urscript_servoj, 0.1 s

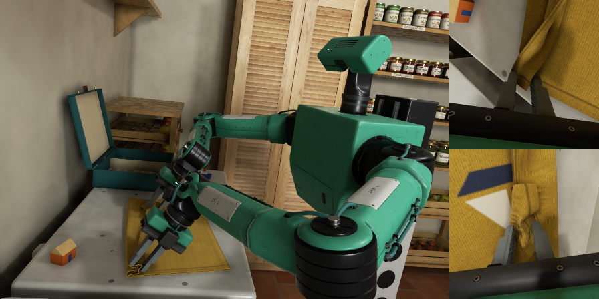R joints 79 45 -92 122 44 -79 -9, 583 -158 30, 57 1 -82, 82 3 57, 24. L joints 82 40 -95 113 45 -77 -7, 629 145 29, 57 2 -82, -82 -3 -57, 20. Torso joints 582. Base. Camera 653 824 473, -26 -94 -24, -96 24 11
servoj([1.3828, 0.7775, -1.6141, 2.1240, 0.7605, -1.3751, -0.1579]) # right
rq_move(200) # right
servoj([1.4387, 0.6914, -1.6603, 1.9761, 0.7921, -1.3358, -0.1199]) # left
rq_move(208) # left
set_torso([0.582])
set_base([0.000, 0.000, 0.0000])

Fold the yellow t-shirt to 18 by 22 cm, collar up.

servoj([1.3830, 0.7794, -1.6133, 2.1277, 0.7497, -1.3744, -0.1543]) # right
rq_move(176) # right
servoj([1.4423, 0.6934, -1.6576, 1.9774, 0.7984, -1.3380, -0.1234]) # left
rq_move(190) # left
set_base([0.000, 0.000, 0.0003])
